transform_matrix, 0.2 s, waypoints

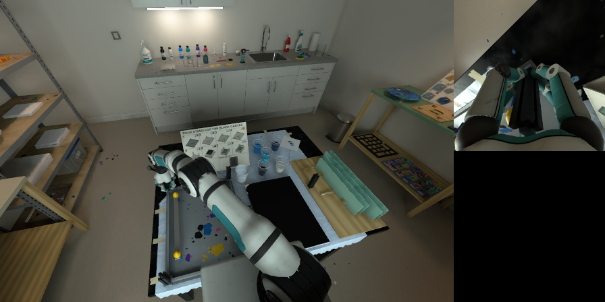R 673 374 50, -1 3 -100, -1 -100 -3, 19, tips 0 -19 146, 17 -6 145, 10 14 145, -10 14 145, -16 -5 145. Base. Camera 24 171 914, 70 -16 -70, -23 -97 0
matrix: 1.000 -0.014 -0.012 0.673 -0.013 -1.000 0.025 0.374 -0.012 -0.025 -1.000 0.050; gripper: 0.019; thumb: 0.000 -0.019 0.146; index: 0.017 -0.006 0.145; middle: 0.010 0.014 0.145; ring: -0.010 0.014 0.145; little: -0.016 -0.005 0.145
base: 0.000 0.000 0.000

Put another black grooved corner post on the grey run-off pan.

matrix: 1.000 -0.013 -0.012 0.673 -0.013 -1.000 0.026 0.374 -0.012 -0.026 -1.000 0.050; gripper: 0.006; thumb: 0.000 -0.016 0.144; index: 0.013 -0.006 0.144; middle: 0.010 0.011 0.144; ring: -0.010 0.011 0.144; little: -0.012 -0.004 0.144
